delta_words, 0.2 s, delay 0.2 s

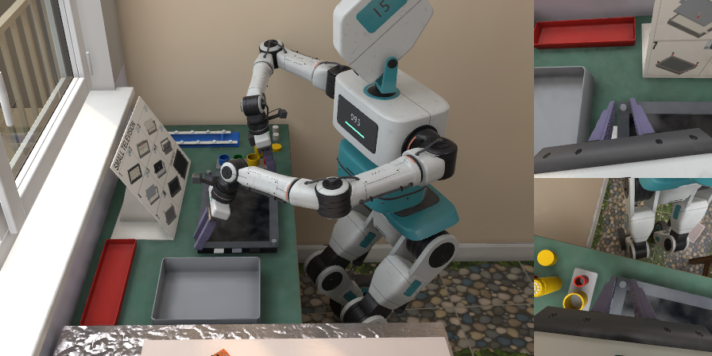R 12 1165 1688, 24 97 2, 10 0 -100, 34. L -205 1163 1330, -43 90 -6, -15 0 99, 34. Base. Camera 1949, 0 58 82, 100 1 0

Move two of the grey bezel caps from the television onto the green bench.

R tipaway 0 close 34 L down 1 tipaway 0 close 34 B500500500
